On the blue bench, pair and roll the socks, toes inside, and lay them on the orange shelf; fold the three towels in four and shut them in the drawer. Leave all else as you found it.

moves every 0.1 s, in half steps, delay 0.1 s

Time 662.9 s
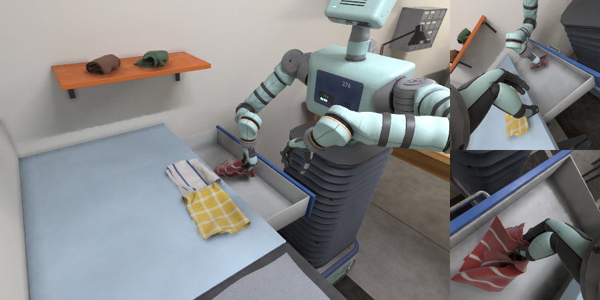C532 R527663476462581545552559438000t515534603i518547605m504544605e529632539 L553611405500600500557500418036t513485604i518436606m503436605e633559362

R522520489502490501500
R514524487502488501500
R509528487502486501500
R509528487501484503500
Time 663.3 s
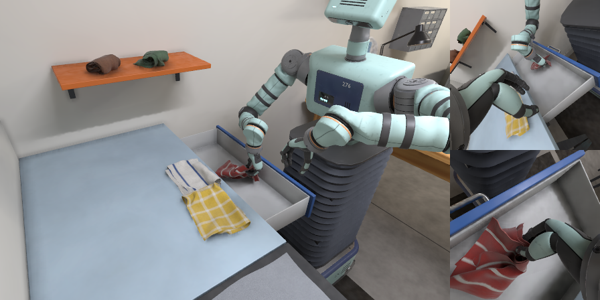C532 R530667473458580543557560443000t515534603i518547605m504544605e533635536 L553611405500600500557500418036t513485604i518436606m503436605e633559362

R509526487501484503500
R508524488501486503500
R499518487502490501500
R489512488502494501500
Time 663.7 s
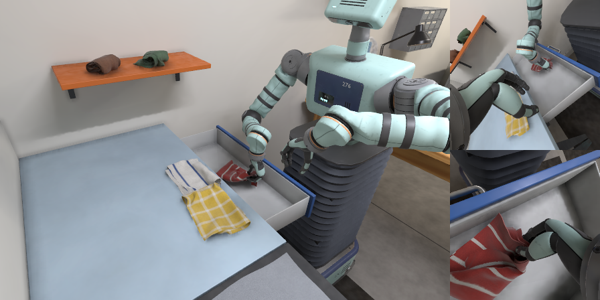C532 R530672470453579539561562450000t515534603i518547605m504544605e536637533 L553611405500600500557500418036t513485604i518436606m503436605e633559362

R486510488501496503500
R485508487501496503500e503500485
R485508487e504500483
R486508488501496503500
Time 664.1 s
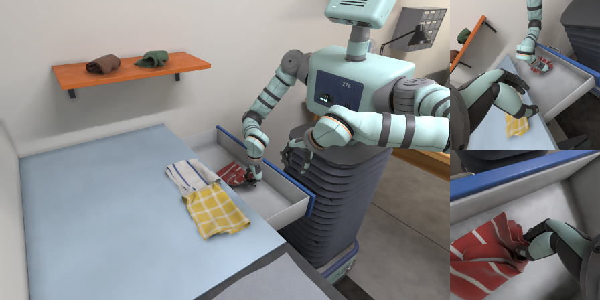C532 R526674466450578539562563453000t515534603i518547605m504544605e536637530 L553611405500600500557500418036t513485604i518436606m503436605e633559362

R486508488
R486508488500496500500
R485508487502496501500
R486508488501496503500
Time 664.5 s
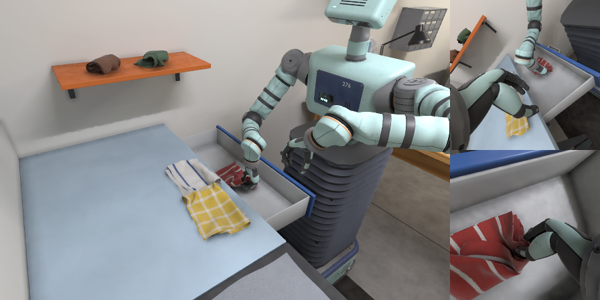C532 R523675464448577538562564455000t515534603i518547605m504544605e535636526 L553611405500600500557500418036t513485604i518436606m503436605e633559362

R493506493
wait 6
R501502503
hold
hold
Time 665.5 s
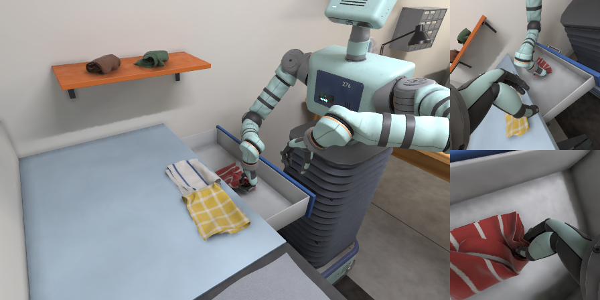C532 R522676463448577537562564456000t515534603i518547605m504544605e535636526 L553611405500600500557500418036t513485604i518436606m503436605e633559362

hold
hold
R493508495502508501500
R488514489504516505500
R485516487504518505500
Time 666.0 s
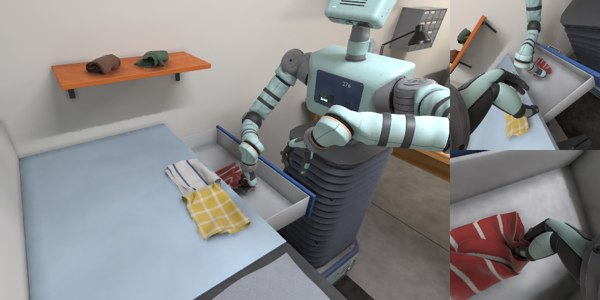C532 R521677461449575542558566453000t515534603i518547605m504544605e535635524 L553611405500600500557500418036t513485604i518436606m503436605e633559362

R485518487504518505500
R485518487504518505500
R487516491502516504500
R495510494501510503500
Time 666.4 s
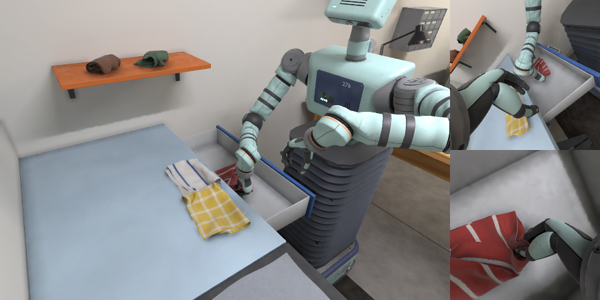C532 R517681459453572551550569448000t515534603i518547605m504544605e535634519 L553611405500600500557500418036t513485604i518436606m503436605e633559362

hold
R499500502
hold
hold
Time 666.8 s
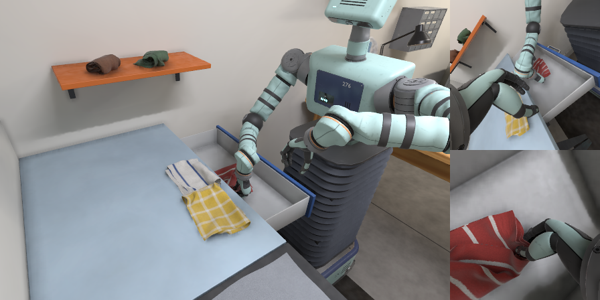C532 R517681459453572551548570447000t515534603i518547605m504544605e535634518 L553611405500600500557500418036t513485604i518436606m503436605e633559362

hold
Rt500514495i499490496m500496498
R502500501t499506498i499495498m500500499
R501498503t498496500i499503500m500506500
R501498503t498495501
R499498502t498488501i500509500m499511500
R500498500t499493501i500504501m499505501
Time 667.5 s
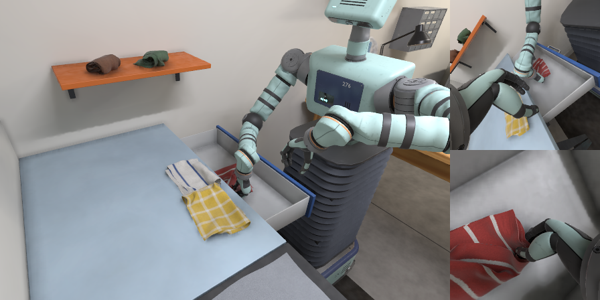C532 R517680459453572551549570447010t513529604i517551605m504551605e535634518 L553611405500600500557500418036t513485604i518436606m503436605e633559362

R502498501t500491500i500507500m500507500
R502496501t500494500i500506500m500506500
R506494495m500505500
R514490487
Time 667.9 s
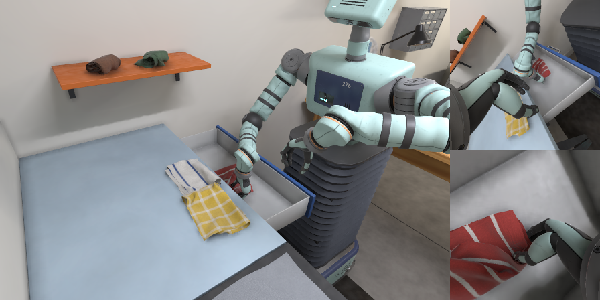C532 R517679458453572551548570447025t513521604i517558605m503558605e535634517 L553611405500600500557500418036t513485604i518436606m503436605e633559362

R515488486
R516488484
R516488484
R513488485
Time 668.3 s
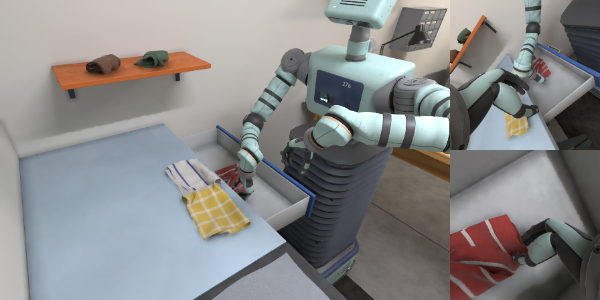C532 R520676455453572551548570447028t513519604i518560605m503560605e536633514 L553611405500600500557500418036t513485604i518436606m503436605e633559362

R513488485
R515486486498500499500e495492487
R511474495490502493500e479488505
R505460503483506486500e475492522
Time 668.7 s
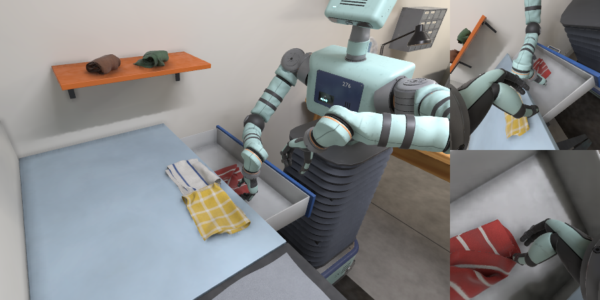C532 R523673451454573550549568446028t513519604i518560605m503560605e534632513 L553611405500600500557500418036t513485604i518436606m503436605e633559362

R503456507480506484500
R503456507480506484500
R502456504481508482500
R502458504479508481500
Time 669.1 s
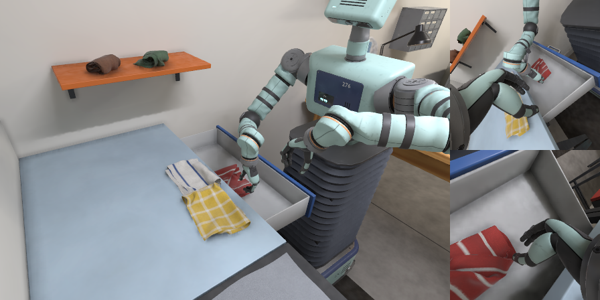C532 R524663452466585540554552434028t513519604i518560605m503560605e530631518 L553611405500600500557500418036t513485604i518436606m503436605e633559362

R503458507478506482500
R503460507481506485500
R502476504490504490500e499500509
hold
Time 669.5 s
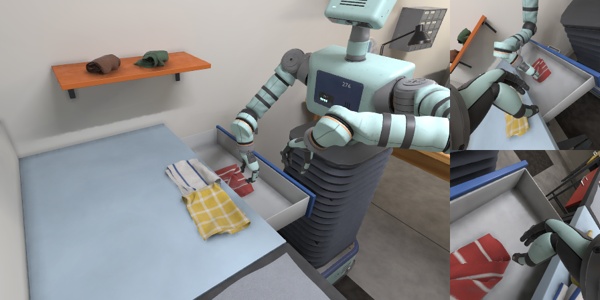C532 R525654452479594528556535425028t513519604i518560605m503560605e529631523 L553611405500600500557500418036t513485604i518436606m503436605e633559362

hold
R502502501
R501502503500502500500t500499500m500501500
R493504510496514499500
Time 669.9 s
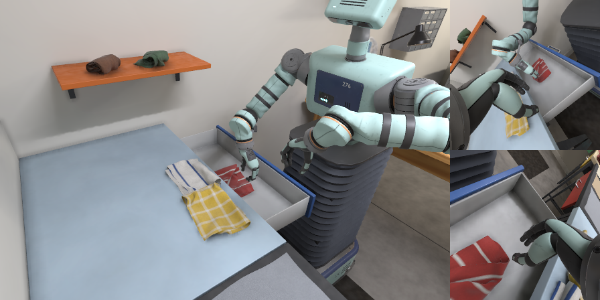C532 R525654452480594528556534424028t513519604i518560605m503560605e529631523 L553611405500600500557500418036t513485604i518436606m503436605e633559362

R489506516494526498500t500498500i500501500m500502500
R486508520493530500500m500501500
R485510519493532500500t500498500i500502500m500502500
R485508519494532498500m500501500e519516522
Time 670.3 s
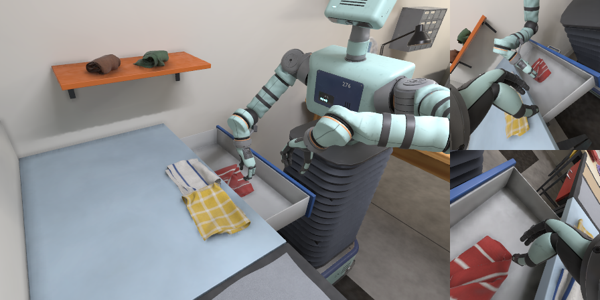C532 R523655455486595527540530414031t512518604i518561605m503561605e532634529 L553611405500600500557500418036t513485604i518436606m503436605e633559362

R486508520493532500500t500498500i500502500m500502500
R486508520493532500500
R486508520493532500500t500498500i500502500
R486508520493532500500m500501500
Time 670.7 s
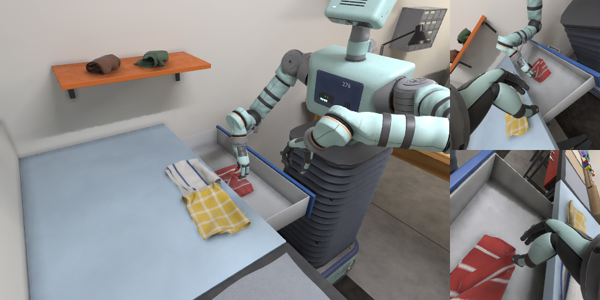C532 R519656459493597524517525405034t512516604i518563605m503563605e536638535 L553611405500600500557500418036t513485604i518436606m503436605e633559362

R486508520494532498500t500498500i500502500m500502500
R486508520494530498500
R486510520493530500500t501498500i500502500e525514517
R486510520494532501500e529514515
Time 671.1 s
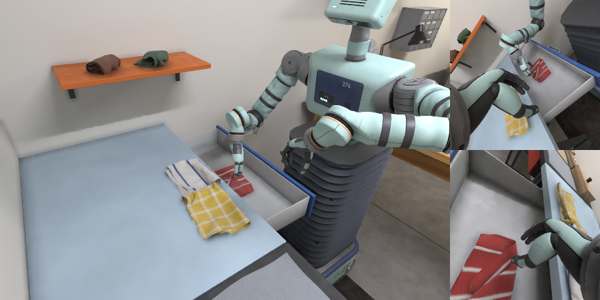C532 R516658463500598520494520402038t512514604i518565605m503565605e541640540 L553611405500600500557500418036t513485604i518436606m503436605e633559362

R488508518494532501500t500498500i500502500m500501500
R488508518493532500500
R486508520493532500500
R489512516494530501500t500499500
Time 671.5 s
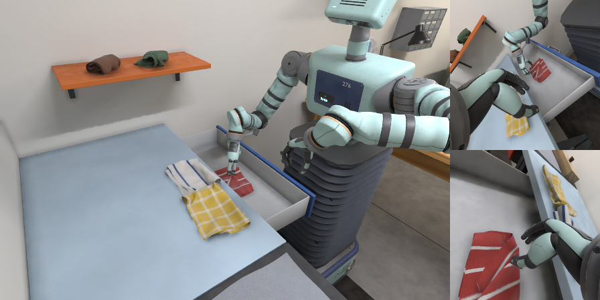C532 R513660467504599514470515406041t513513604i518567605m503566605e547643544 L553611405500600500557500418036t513485604i518436606m503436605e633559362

R489516512496530502500
R490518510498530503500
R490520510498530503500
R489518512498530503500
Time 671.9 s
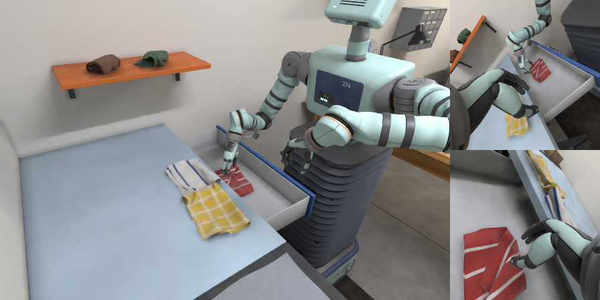C532 R511663470506599510448512415042t513512604i518567605m503566605e552645545 L553611405500600500557500418036t513485604i518436606m503436605e633559362

R489518512498530503500
R490518510498530503500
R490518510499532502500
R490518510498532503500
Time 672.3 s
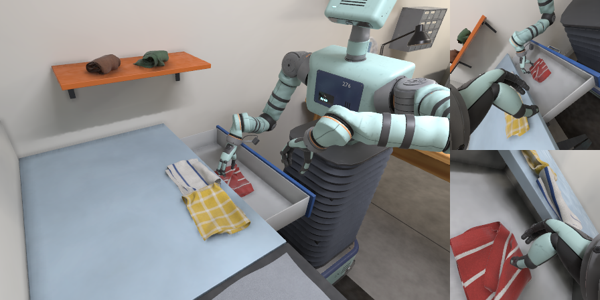C532 R508667472506600507429510430042t513512604i518567605m503566605e558646544 L553611405500600500557500418036t513485604i518436606m503436605e633559362

R490518510498530503500
R489518512498530503500
R489518512498530503500e511502498
R490518510498530503500e499500504
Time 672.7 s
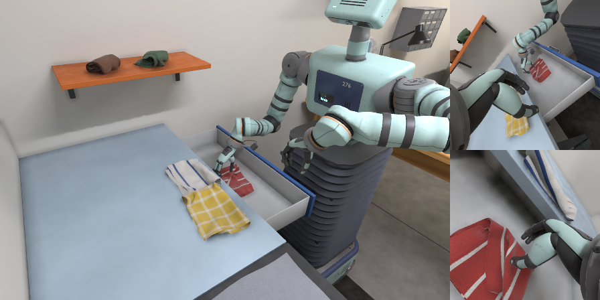C532 R505671474506600504414507449042t513512604i518567605m503566605e562648544 L553611405500600500557500418036t513485604i518436606m503436605e633559362

R490518510498528503500e502500501
R487520508499518502500
R484520501
R483522500
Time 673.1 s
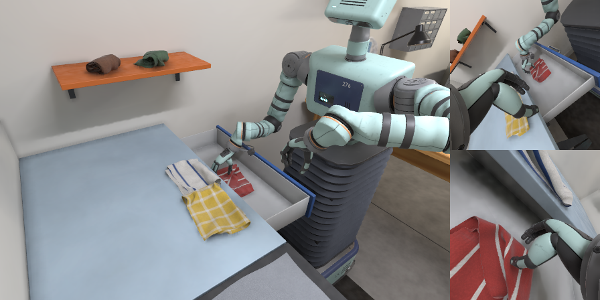C532 R502675476505600502407505464042t513512604i518567605m503566605e561647544 L553611405500600500557500418036t513485604i518436606m503436605e633559362

R484520501
R492520502
R500524500
R503524499
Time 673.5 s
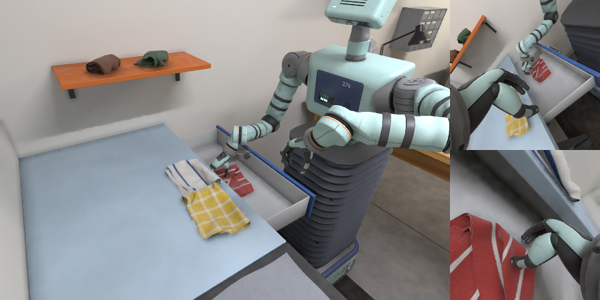C532 R500679475505600502407505464042t513512604i518567605m503566605e560647544 L553611405500600500557500418036t513485604i518436606m503436605e633559362

R502522501
hold
R502506501
R502504501
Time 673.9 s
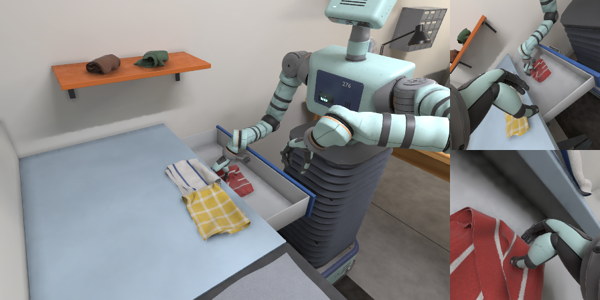C532 R500682475505600502407505463042t512512604i518567605m503566605e560647545 L553611405500600500557500418036t513485604i518436606m503436605e633559362

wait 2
R502508501
R502510501
R502510501
Rm501501500
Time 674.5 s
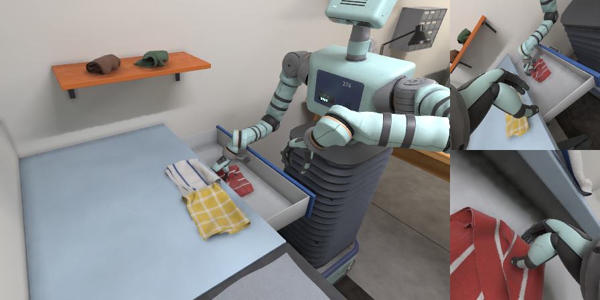C532 R500683475505600502407505464042t512512604i518567605m503566605e560647545 L554611405500600500557500418036t513485604i518436606m503436605e633559362

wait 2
R502508501499500502500t501500501
R502506501498500506500t501502500i500498500m500499500
Rt501505500i500497500
Rt502512498i500493499m500496499
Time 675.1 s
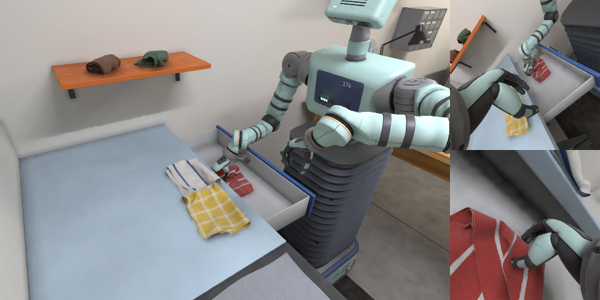C532 R500682475503600501407503463040t512512604i518565605m504566605e560647545 L553611405500600500557500418036t513485604i518436606m503436605e633559362

R501508503t501502500i500499500m500499500
R501508503t501504500i500498500m500499500
Rt501507500i500496500m500497500
Rt501509499i500494499
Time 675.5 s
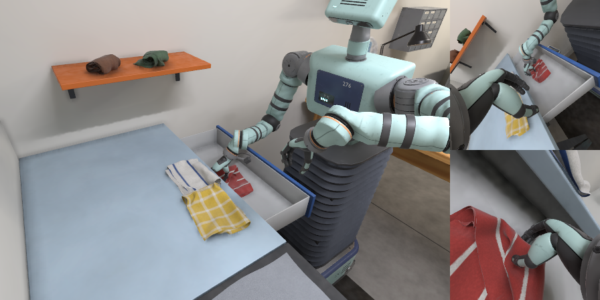C532 R500682475503600501407503463034t512516604i518561605m504564605e560647545 L553611405500600500557500418036t513485604i518436606m503436605e633559362

Rt501513498i500492499m500495499
Rt501513497i500493498m500495499
Rt501509498i500495499
Rt501504500i500498500
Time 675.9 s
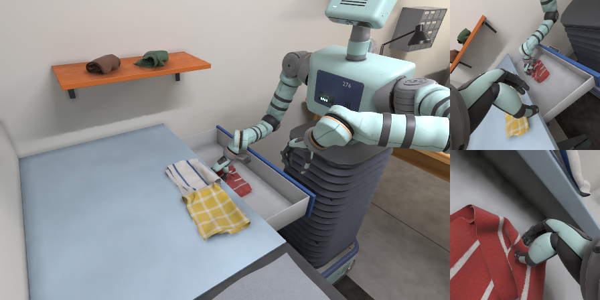C532 R500683475503600501407503463017t513527602i518555604m504558604e561647546 L553611405500600500557500418036t513485604i518436606m503436605e633559362

Rt500499501i500500501m500499501
Rt500499501
Rm500498500
Rt500502500i500497499m500497499
hold
Rt501507499i500494499m500496500
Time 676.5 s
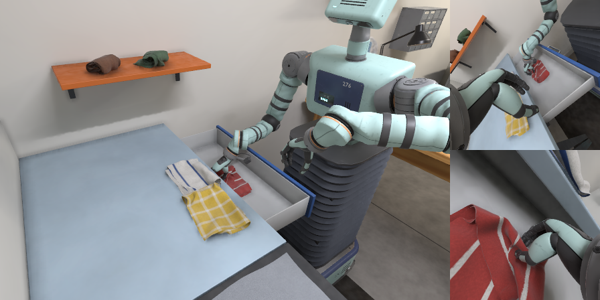C532 R500682475502600501407503463016t513527603i518554604m504557604e560647546 L553611405500600500557500418036t513485604i518436606m503436605e633559362

Rt501512497i500492498m500495499
Rt501513496i500492498m500494499
Rt501511496i499492497m500494498
Ri499492498
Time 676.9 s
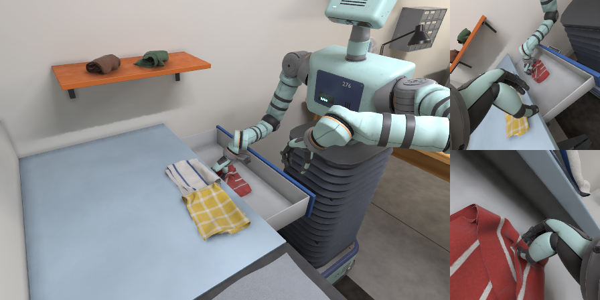C532 R500683475502600501407502463004t513534601i517549603m504553604e560647546 L553611405500600500557500418036t513485604i518436606m503436605e633559362

Rm500495499
Rt501508497
Ri500492497m500495499
Rt501509497
Ri500492497
Rm500495499
hold
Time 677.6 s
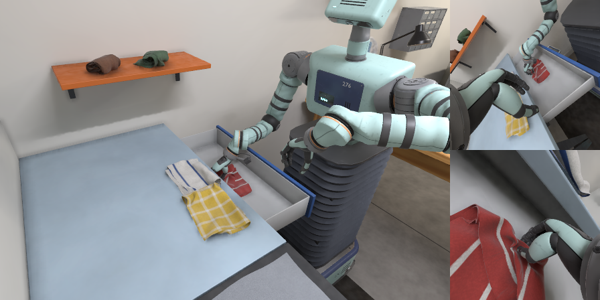C532 R500682475502600501407502463002t513534602i518548604m504551605e561647546 L553611405500600500557500418036t513485604i518436606m503436605e633559362

R501506503t501510496i500491497
Rm500495498
hold
Rt501511496m500494498
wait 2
Ri499491497
R503500502
R505492503t501512496
R505486506i499490496m500494498
R507482505
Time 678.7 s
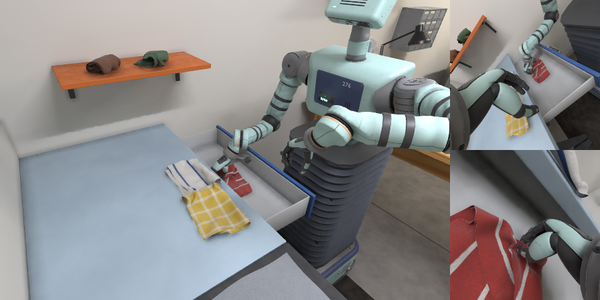C532 R500681476502600501407503463000t514535602i518547605m504549604e561647546 L553611405500600500557500418036t513485604i518436606m503436605e633559362

R505482503t501512495
R505480503t501513495i499489496e496500499
R505480503501500498500m500495498
R505482503
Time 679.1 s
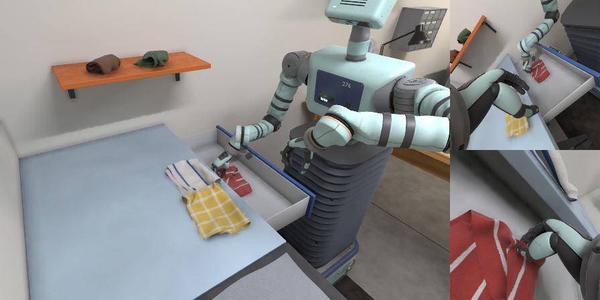C532 R501676476502600501407503463000t513535603i517548605m504548605e561647545 L553611405500600500557500418036t513485604i518436606m503436605e633559362

R507478505500498500500i500488495m500494497
R510470507500492500500
R509466508500488500500
R508466510499488502500t501514494
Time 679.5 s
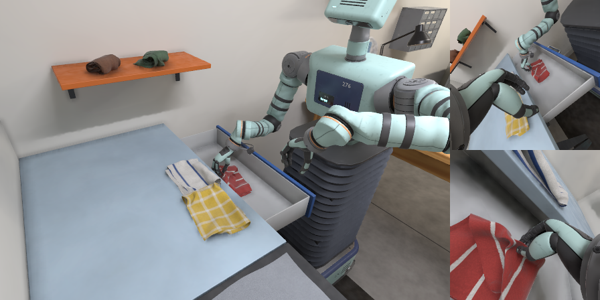C532 R503670477503600502408503460000t514535603i519547605m503548605e562647546 L553611405500600500557500418036t513485604i518436606m503436605e633559362

R509466511499490502500
R509466511500490500500
R509464508500488500500
R509464508499488502500
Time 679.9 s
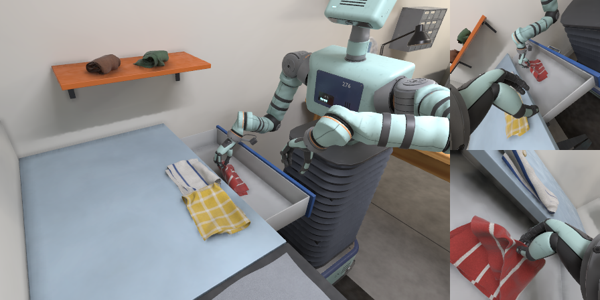C532 R504662479502600501412502452000t514535603i519547605m503548605e561647547 L553611405500600500557500418036t513485604i518436606m503436605e633559362

R509466511499488502500e490496508
R509466511499488502500e488496506
R509466508500488500500e490496500
R509466508500488500500e489498498
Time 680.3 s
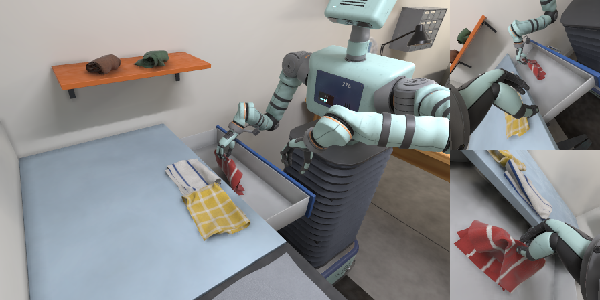C532 R506654481501600501417501444000t514535603i519547605m503548605e559646548 L553611405500600500557500418036t513485604i518436606m503436605e633559362

R510464510499490502500m501494498
R509466511499490502500
R507474507500492500500
R504490505500496500500
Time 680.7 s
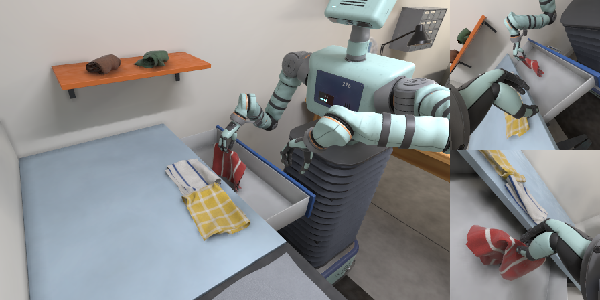C532 R508646483500600500422500437000t514535603i519547605m504548605e557646548 L553611405500600500557500418036t513485604i518436606m503436605e633559362

hold
hold
hold
hold
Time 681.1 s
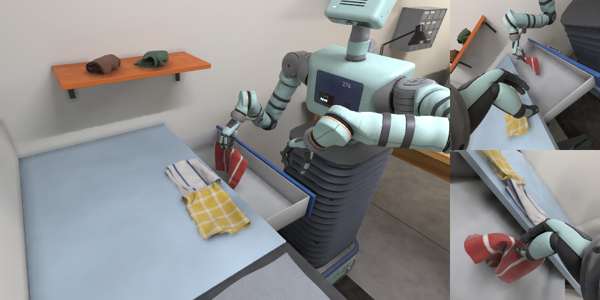C532 R508645483500600500423500436000t514535603i519547605m504548605e557646548 L553611405500600500557500418036t513485604i518436606m503436605e633559362

hold
hold
hold
hold
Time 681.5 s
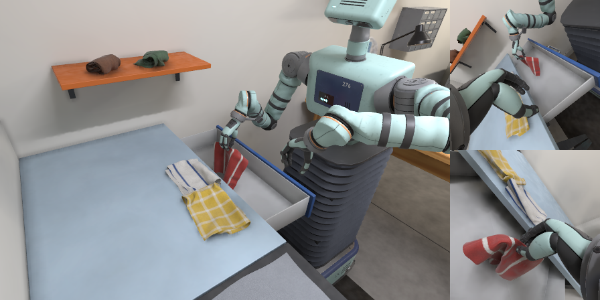C532 R508645483500600500423500437000t514535603i519547605m504548605e557646548 L553611405500600500557500418036t513485604i518436606m503436605e633559362

hold
hold
hold
hold
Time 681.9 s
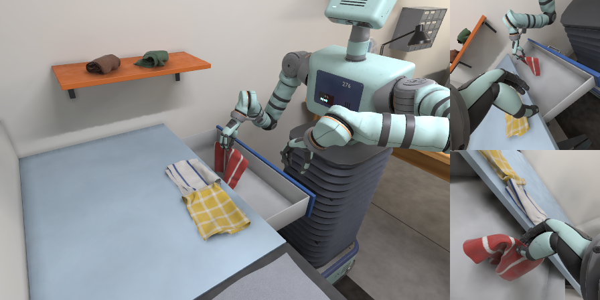C532 R508645483500600500423500437000t514535603i519547605m504548605e557646548 L553611405500600500557500418036t513485604i518436606m503436605e633559362

hold
hold
hold
hold
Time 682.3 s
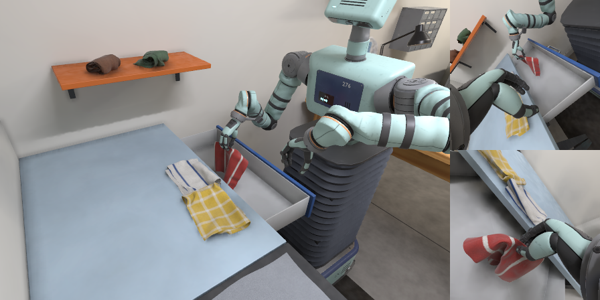C532 R508645483500600500423500437000t514535603i519547605m504548605e557646548 L553611405500600500557500418036t513485604i518436606m503436605e633559362

hold
hold
hold
hold
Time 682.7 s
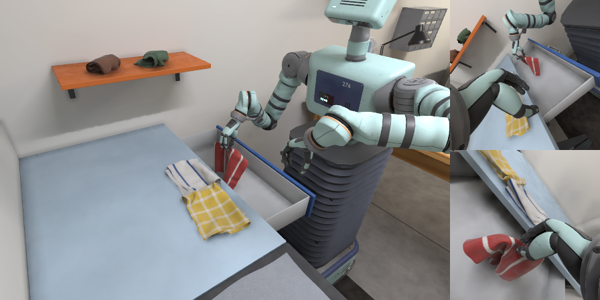C532 R508645483500600500423500437000t514535603i519547605m504548605e557646548 L553611405500600500557500418036t513485604i518436606m503436605e633559362

hold
hold
hold
hold
